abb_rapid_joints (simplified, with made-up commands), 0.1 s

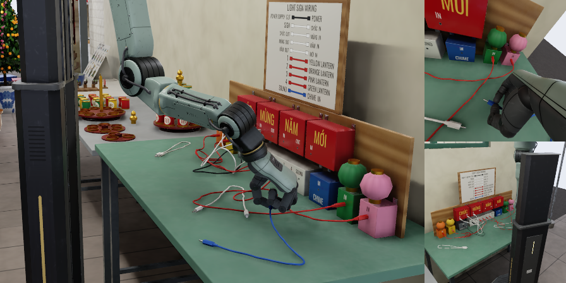R joints 43 7 78 26 -69 -34, 484 -235 47, -13 26 -96, 97 -16 -17, 0, tips 23 43 128, 25 66 131, 8 52 84, -13 49 74. Torso joints 834. Base. Camera 313 -1598 546, 1 97 -23, 100 -1 2
MoveAbsJ [43.5,7.4,77.6,26.2,-69.5,-34.5], v10, fine, tool0;
g_MoveTo 0.0;
Set_thumb [22.9,43.0,128.3];
Set_index [25.0,65.8,130.9];
Set_middle [8.0,52.2,83.5];
Set_ring [-13.4,49.2,74.4];
Set_torso [834.0];
Set_base [0.0,0.0,0.0];

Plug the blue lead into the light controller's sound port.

MoveAbsJ [38.2,5.2,81.7,20.2,-66.9,-18.2], v300, fine, tool0;
Set_thumb [23.8,51.4,124.3];
Set_index [26.7,55.8,126.0];
Set_middle [8.0,52.2,82.4];
